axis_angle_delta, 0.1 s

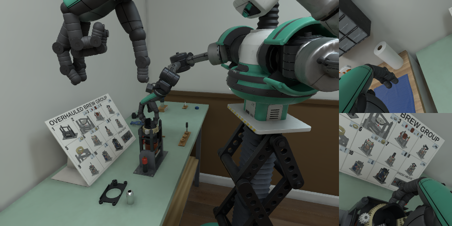R 418 -113 212, -1 2 -100, 77 -63 -2, 46, tips 10 13 124, 25 73 125, 6 75 125, -10 43 56, -22 41 51. L 458 418 504, 0 -1 -100, -98 18 0, 80, tips 15 1 124, 24 -94 126, 7 -95 126, -10 -40 66, -22 -39 59. Base. Camera 397 722 551, -8 -94 -35, -100 9 -2

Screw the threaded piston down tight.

right position: 0.1 -0.5 -0.1; rotation: -0.47 0.66 -0.58 0.8; gripper: 3.1; thumb: 0.8 2.5 -0.4; index: -0.2 -0.7 -0.1; middle: -0.1 -0.8 -0.2; ring: 0.0 0.0 0.0; little: 0.0 0.0 0.0
left position: 0.0 -0.2 0.0; rotation: 0.93 0.38 -0.04 0.1; gripper: 8.1; thumb: 0.0 0.0 0.0; index: 0.0 0.0 0.0; middle: 0.0 0.0 0.0; ring: 0.0 0.0 0.0; little: 0.0 0.0 0.0
base: 0.0 0.0 0.0
